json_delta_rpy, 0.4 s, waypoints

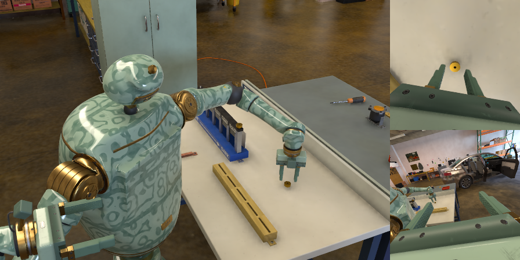R 255 -350 478, 59 81 -7, 81 -58 3, 110. L 374 528 44, 0 -1 -100, 93 37 0, 46. Base. Camera 717 -744 1025, -45 73 -51, 86 51 -2

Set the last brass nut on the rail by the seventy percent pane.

{"left": {"position": {"x": 0.4, "y": -0.3, "z": -25.4}, "rotation": {"roll": 0.1, "pitch": -0.4, "yaw": 0.5}}, "base": {"forward": 0.0, "left": 0.2, "turn_left": 0.0}}
